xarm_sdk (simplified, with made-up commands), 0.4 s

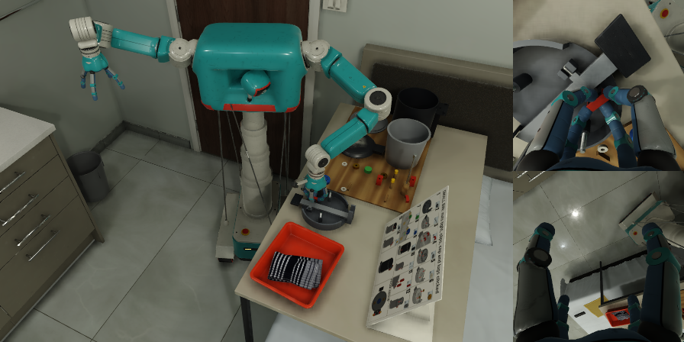R 321 -495 449, 0 0 -100, 0 100 0, 126, tips 0 -73 123, 72 0 123, 0 72 123, -72 0 123. L 431 281 37, -1 0 -100, -30 -95 0, 25, tips 0 18 123, 11 0 123, 0 -21 123, -11 0 123. Base. Camera 1528 207 1239, -71 -10 -70, -10 99 -3
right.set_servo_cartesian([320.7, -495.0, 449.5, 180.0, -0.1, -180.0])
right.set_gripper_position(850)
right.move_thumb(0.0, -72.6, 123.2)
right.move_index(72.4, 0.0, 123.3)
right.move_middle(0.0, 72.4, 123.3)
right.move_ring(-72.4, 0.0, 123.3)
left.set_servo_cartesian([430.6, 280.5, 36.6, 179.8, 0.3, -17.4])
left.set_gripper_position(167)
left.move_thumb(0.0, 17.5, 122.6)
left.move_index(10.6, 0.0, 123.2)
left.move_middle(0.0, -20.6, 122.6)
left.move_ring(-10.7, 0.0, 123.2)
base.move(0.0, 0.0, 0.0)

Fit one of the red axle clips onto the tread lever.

right.move_index(72.3, 0.0, 123.3)
right.move_ring(-72.3, 0.0, 123.3)
left.set_servo_cartesian([430.5, 280.1, 37.0, 179.8, 0.3, -17.4])
left.set_gripper_position(166)
left.move_thumb(0.0, 18.5, 122.2)
left.move_index(11.7, 0.0, 123.2)
left.move_middle(0.0, -21.7, 122.6)
left.move_ring(-11.6, 0.0, 123.1)
base.move(-0.2, 0.0, 0.0)
